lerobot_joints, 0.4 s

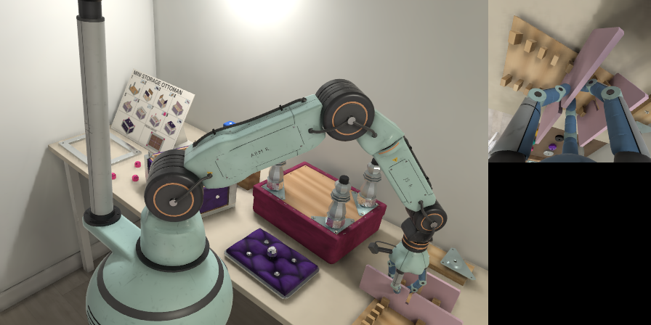R joints 44 53 86 4 38 -45, 409 -401 88, 0 0 -100, 100 -4 0, 16, tips 0 -6 146, 17 12 147, -17 12 147. Torso joints 321. Base. Camera -473 -566 903, 66 55 -51, 66 -75 6
{"j1.pos": 43.7, "j2.pos": 53.1, "j3.pos": 85.8, "j4.pos": 4.4, "j5.pos": 38.0, "j6.pos": -44.9, "grip.pos": 11, "thumb_x.pos": 0.0, "thumb_y.pos": -6.4, "thumb_z.pos": 145.9, "index_x.pos": 16.9, "index_y.pos": 12.0, "index_z.pos": 147.5, "middle_x.pos": -16.7, "middle_y.pos": 12.2, "middle_z.pos": 146.9, "t1.pos": 321.3, "forward.pos": 0.0, "left.pos": 0.0, "turn_left.pos": 0.0}

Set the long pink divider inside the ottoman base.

{"j1.pos": 43.9, "j2.pos": 47.9, "j3.pos": 86.8, "j4.pos": 4.0, "j5.pos": 42.2, "j6.pos": -44.6, "grip.pos": 1, "thumb_x.pos": 0.0, "thumb_y.pos": 8.7, "thumb_z.pos": 136.9, "index_x.pos": 15.0, "index_y.pos": 0.6, "index_z.pos": 144.6, "middle_x.pos": -13.7, "middle_y.pos": 0.0, "middle_z.pos": 143.8, "t1.pos": 321.4, "forward.pos": 0.1, "left.pos": 0.1, "turn_left.pos": 0.0}
